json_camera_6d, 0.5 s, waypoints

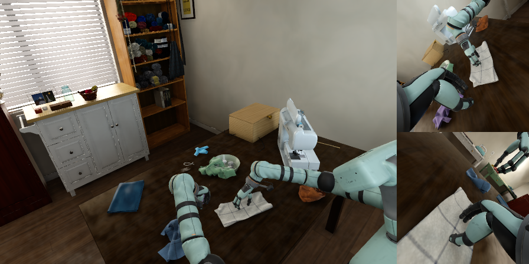R 217 355 1054, 8 88 46, -93 23 -28, 40, tips 13 13 105, 17 65 106, 3 65 105. L 23 306 922, 8 88 47, -60 42 -68, 20, tips 13 -23 104, 17 -56 105, 3 -55 105. Base. Camera 845, -8 -88 -47
{"right": {"position": [0.217, 0.355, 1.054], "rotation": [0.352, 0.411, -0.841, -0.933, 0.230, -0.278], "gripper": 0.040, "thumb": [0.013, 0.013, 0.105], "index": [0.017, 0.065, 0.106], "middle": [0.003, 0.065, 0.105]}, "left": {"position": [0.023, 0.306, 0.922], "rotation": [0.794, 0.229, -0.563, -0.602, 0.418, -0.680], "gripper": 0.020, "thumb": [0.013, -0.023, 0.104], "index": [0.017, -0.056, 0.105], "middle": [0.003, -0.055, 0.105]}, "base": [0.000, 0.000, 0.000]}

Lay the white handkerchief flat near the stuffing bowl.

{"right": {"position": [0.218, 0.356, 1.055], "rotation": [0.351, 0.411, -0.841, -0.933, 0.230, -0.277], "gripper": 0.040, "thumb": [0.013, 0.013, 0.105], "index": [0.017, 0.066, 0.106], "middle": [0.003, 0.066, 0.105]}, "left": {"position": [0.023, 0.306, 0.922], "rotation": [0.794, 0.229, -0.563, -0.602, 0.418, -0.680], "gripper": 0.020, "thumb": [0.013, -0.023, 0.104], "index": [0.017, -0.056, 0.105], "middle": [0.003, -0.056, 0.105]}, "base": [0.000, 0.000, 0.000]}
